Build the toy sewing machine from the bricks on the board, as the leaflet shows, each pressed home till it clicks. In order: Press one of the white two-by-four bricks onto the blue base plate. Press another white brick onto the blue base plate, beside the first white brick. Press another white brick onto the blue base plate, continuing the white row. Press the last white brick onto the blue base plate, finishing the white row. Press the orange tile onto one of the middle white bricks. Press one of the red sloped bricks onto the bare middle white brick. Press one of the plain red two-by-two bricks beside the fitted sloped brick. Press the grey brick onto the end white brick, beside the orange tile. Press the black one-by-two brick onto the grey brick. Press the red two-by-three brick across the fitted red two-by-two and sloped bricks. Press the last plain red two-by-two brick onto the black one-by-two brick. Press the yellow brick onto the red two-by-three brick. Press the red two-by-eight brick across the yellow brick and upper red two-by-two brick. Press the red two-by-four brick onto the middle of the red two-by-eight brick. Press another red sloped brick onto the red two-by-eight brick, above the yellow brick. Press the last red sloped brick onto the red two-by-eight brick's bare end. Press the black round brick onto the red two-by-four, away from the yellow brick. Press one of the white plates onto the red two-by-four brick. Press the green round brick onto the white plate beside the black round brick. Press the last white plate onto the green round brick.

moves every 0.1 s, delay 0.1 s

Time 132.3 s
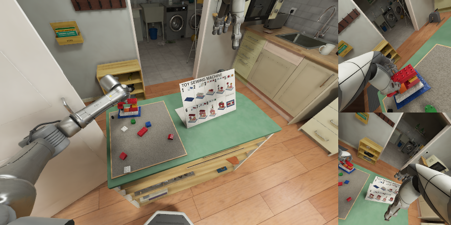C548 R542538359499600500489500599104t509490633i525612635m506613635r489613631e618527307 L431651413501600500505500400025t515470634i526428635m506428635r488453560e395604306

L498503499500499500500t503464485
Lt503464485
Lt503464485
Lt503464485
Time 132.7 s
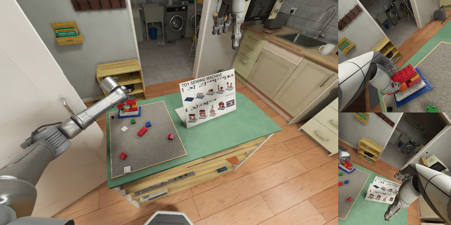C548 R542538359499600500489500599104t509490633i525612635m506613635r489613631e618527307 L429654413500600500510500401025t515470634i526428635m506428635r488453560e395605306

Lt503464485
Lt503464485
Lt503464485
Lt503464485
Lt502464485
Lt502464485
Lt502464485
L501499499t502464485
Lt502464485
Lt502464485
Lt502464485
Lt502464485
Lt502464485
L500500499t502465485
L501501499501499500500t502465485
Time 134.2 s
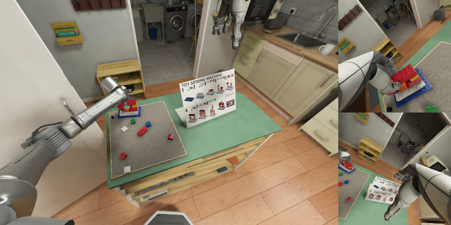C548 R542538359499600500489500599104t509490633i525612635m506613635r489613631e618527307 L429654413500600500510500401025t515470634i526428635m506428635r488453560e395605306

L501502499t502465485
L501502499t502465486
Lt502465486
L499500498t502465486
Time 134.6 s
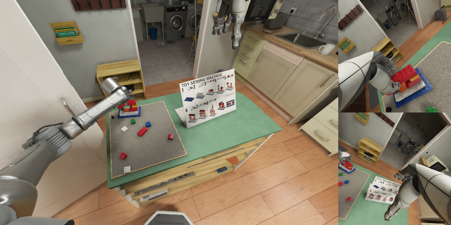C548 R542538359499600500489500599104t509490633i525612635m506613635r489613631e618527307 L429655414500600501511501401025t515470634i526428635m506429635r488453560e396606306

L499500499t502464486
L500500500t502464486
Lt502464486
L500499499t501464486
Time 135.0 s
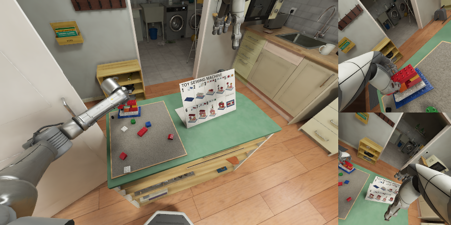C548 R542538359499600500489500599104t509490633i525612635m506613635r489613631e618527307 L429656414500600501511501401025t515470634i526429635m506429635r488453560e396606306

L500500498500499500500t501464486
L500500498500498500500t501464486
L501500498500499500500t501464486
L501501498500502500500t501464486
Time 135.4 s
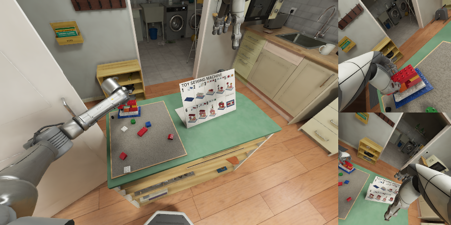C548 R542538359499600500489500599104t509490633i525612635m506613635r489613631e618527307 L429656414500600501512500401025t515470634i526429635m506429635r488453560e396606306

L500503498500503500500t501464486
L500506498500501500500t501464486
L500509498500499500500t501464486m500518493
L499512498t501464486
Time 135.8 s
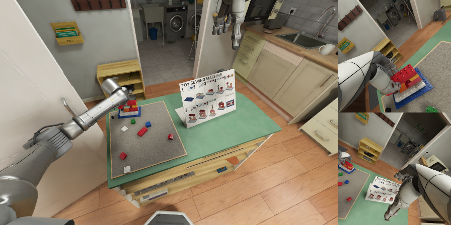C548 R542538359499600500489500599104t509490633i525612635m506613635r489613631e618527307 L429656414500600501511501401025t515470634i526429635m506429635r488453560e396606306

L499515499t501464486
L499518499t504464485
L499518498t504464485
L499516498t504463485
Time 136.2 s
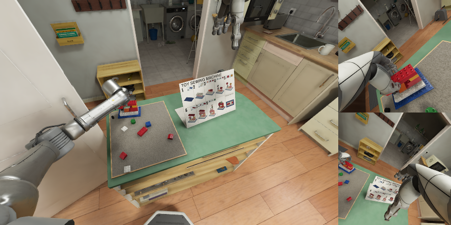C548 R542538360499600500489500599104t509490633i525612635m506613635r489613631e617527308 L429658415500600502511502401025t515471634i526429635m507430634r488453560e397607307

Lt504463485e503501501
Lt504463485m499517493
Lt504463485
Lt504463485
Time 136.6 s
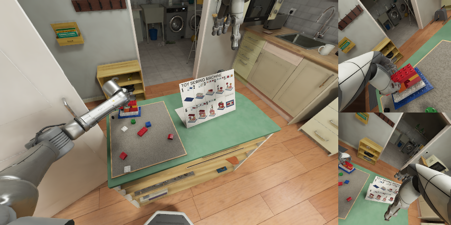C548 R542538360499600500489500599104t509490633i525612635m506613635r489613631e617527308 L429658415500600502511502401025t515471634i526429635m507430634r488453560e397607307

L499509498t502480494i498509497m499509497
L500501498500500500500t500499500i500501500m500500501
L500498499t500501500i500499500
L500497499m500499500
Lt500499499i500499500
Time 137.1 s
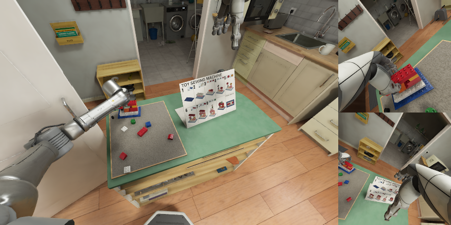C548 R542538359499600500489500599104t509490633i525612635m506613635r489613631e618527307 L429658414500600501511501401029t515474634i526428635m507429635r488453560e397607305

Lt500500499i500499500m500499499
L501492497t499504500i500495500m500495500
L501485497500499500500t499508500i500490500m500490500r500502505
L503478494500497500500t498510500i500488500m500488500r501503507
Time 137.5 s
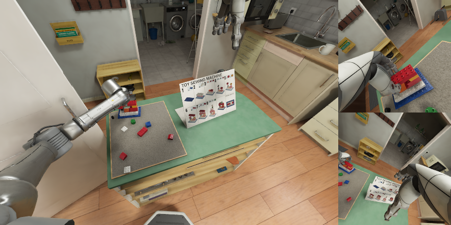C548 R542538359499600500489500599104t509490633i525612635m506613635r489613631e618527307 L429656414500600502511502401034t514476634i526425635m507425635r488453560e396606305

L508472488500494500500t499506500i500493500m500492500r501502508
L515476477500488500500r500501506
L523489465499482500500r500501504
L529504457499477500500e517523492
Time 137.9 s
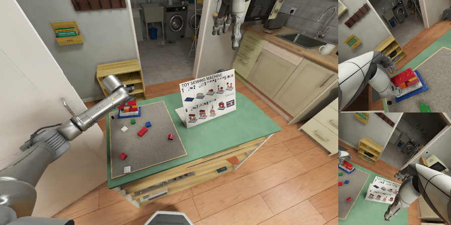C548 R542538359499600500489500599104t509490633i525612635m506613635r489613631e618527307 L433647407500600502524502403052t513483634i526416635m507415635r489456569e395606304

L532513454499475501500r500500501e524527491
L532521453499475501500r500500501e530530490
L532526454498476500500e535531488
L530529456498477500500e536529486
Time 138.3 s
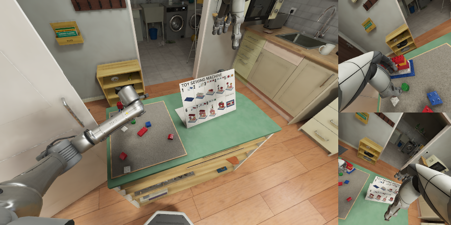C548 R542538359499600500489500599104t509490633i525612635m506613635r489613631e618527307 L445653389500600502555502417052t513483634i526416635m507415635r489457571e402617299

L527531460498479500500e535526486
L522531466499482500500e531521487
L517529474499486500500
L511523482499491500500
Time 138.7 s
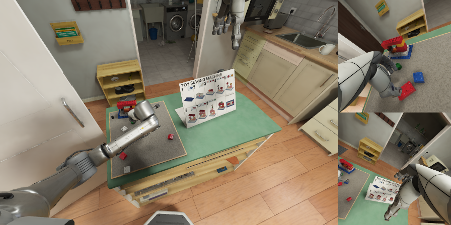C548 R542538359499600500489500599104t509490633i525612635m506613635r489613631e617527307 L455665374500600501577500436052t513483634i526416635m507415635r489457571e415629292

L506518489499495501500
L503510495
L501504498500499500500
hold
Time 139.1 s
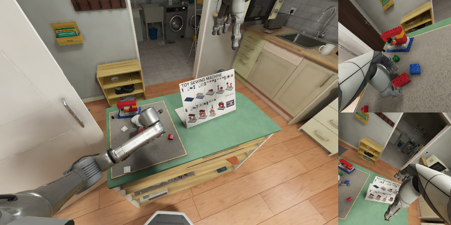C548 R542538359499600500489500599104t509490633i525612635m506613635r489613631e618527307 L458672370499600500581500441052t513483634i526416635m507415635r489457571e420632289

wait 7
L499500499
hold
hold
L499499499
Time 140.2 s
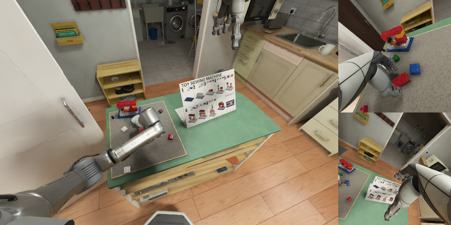C548 R542538359499600500489500599104t509490633i525612635m506613635r489613631e618527307 L458672370500600500581500441052t513483634i526416635m507415635r489457571e420632289

hold
L499501499t500498500i499502500m500501500
L499508499500501500500t501495500i499505500m500504500
L499516499t501492500i500508500m500508500
L499514499t502490500i500510500m500510500
L500508499t502490500i500511500m500511500
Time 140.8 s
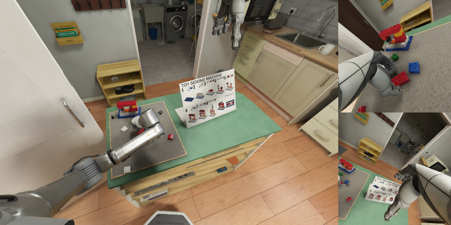C548 R542538359499600500489500599104t509490633i525612635m506613635r489613631e618527307 L458676370500600500580500441043t514479634i525420635m507419635r489457571e420633288

Lt501491500i500511500m500511500
Lt500498500i500501500m500506500
Lt501489497i499504498m500503498r500500499
L499500499t502474491i498510496m499509495r500500497
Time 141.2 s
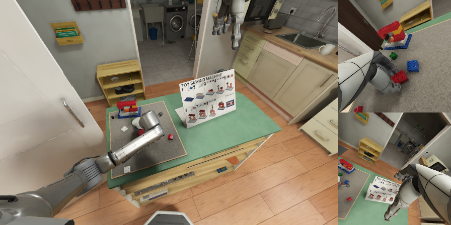C548 R542538359499600500489500599104t509490633i525612635m506613635r489613631e618527307 L458678370500600500580500441028t515473634i526429636m507429636r489457571e421633288

Lt504464486i498516495m499514493
L499498499t503467487i498517495r500500497
L498490501501501500500t503466487i497520494m499518493r500500497
L496480505500503500500t503466487r500500497e492493509
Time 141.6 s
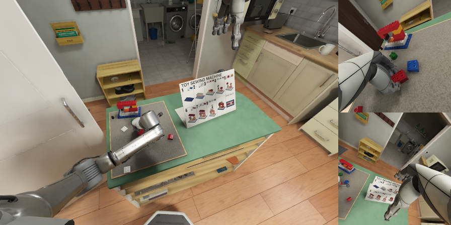C548 R542538359499600500489500599104t509490633i525612635m506613635r489613631e618527307 L458678370500600500580500441025t515470633i526428635m507428635r489457568e421633288

L489470514500508500500t503466487r500500497e484486515
L482463524500514500500t503465486m500517493r500499497e476480519
L475461535500519500500t503465486r500499497e470473521
L471463541500523499500t503465486r500499497e467469521
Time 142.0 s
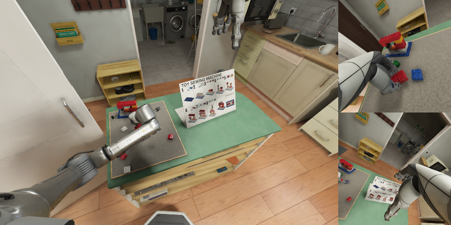C548 R542538359499600500489500599104t509490633i525612635m506613635r489613631e617527307 L454667376499600500573501432025t515470634i525429635m506429635r489456564e414628292

L468467544500524499500t503465486e467466520
L467470546500525499500t503465486r500499498
L467473546501525500500t503465486
L469477544501524500500t503465486r500498499
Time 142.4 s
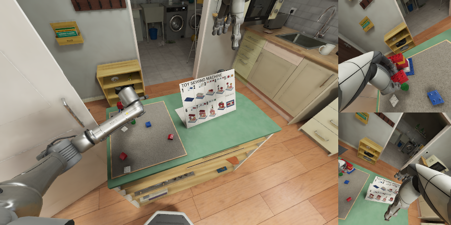C548 R542538359499600500489500599104t509490633i525612635m506613635r489613631e618527307 L442654394500600499547499411025t515470634i525429635m507429635r489455561e401615300

L473485538501521499500t503465486
L477493531501517499500t503465486
L485502519501511499500t503465486
L492508509501506500500t503465486
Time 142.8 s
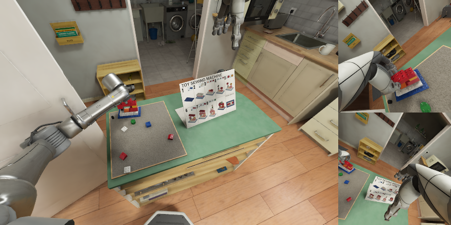C548 R542538359499600500489500599104t509490633i525612635m506613635r489613631e618527307 L431647411500600499518499402025t515470634i525429635m507429635r489453560e395604306

Lt503465486
L500503499t503465486
Lt503465486i498518494
Lt503465486
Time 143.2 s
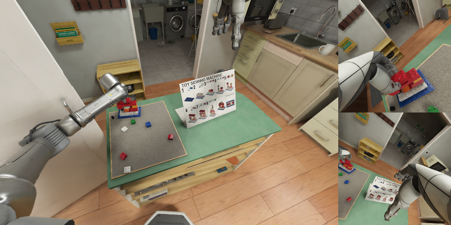C548 R542538359499600500489500599104t509490633i525612635m506613635r489613631e618527307 L429650414500600500512500401025t515470634i525429635m507429635r489453560e395603307

Lt502465486
Lt502465486
Lt502465486
Lt502465486
Lt502465486
Lt502465486
Lt502465486
Lt502465486
Lt502465486
L501498498t502465486
Lt502465486
Lt502465486
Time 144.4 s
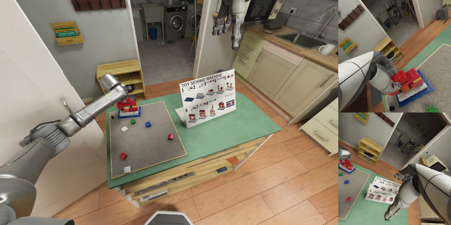C548 R542538359499600500489500599104t509490633i525612635m506613635r489613631e618527307 L429650413500600500513500401025t515470634i525429635m507429635r489453560e395603307

L500499499t502465486
Lt502465486
L501500499t502465486
L501501498501500499500t502465486
L501502498t502465486
L500502499t502465486
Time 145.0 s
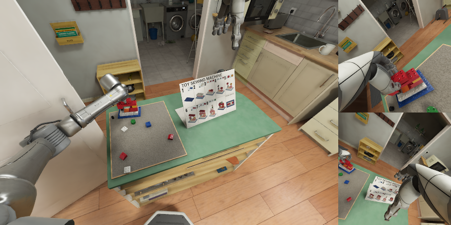C548 R542538359499600500489500599104t509490633i525612635m506613635r489613631e618527307 L429650413500600500513500401025t515470634i525429635m507429635r489453560e395604306

L500501500t502465486
L499500499t501465486
L499500499t501465486
L500499500t501465486
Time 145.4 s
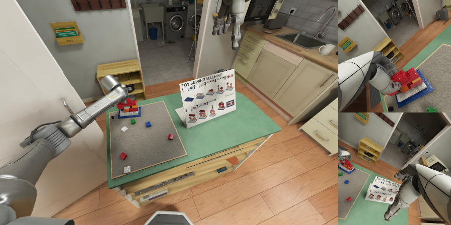C548 R542538359499600500489500599104t509490633i525612635m506613635r489613631e618527307 L429651414501600500513500401025t515470634i525429635m507429635r489453560e395604306

Lt501465486
L500500499t501465486
L499502498t501465486i499518494
L500506498t501465486
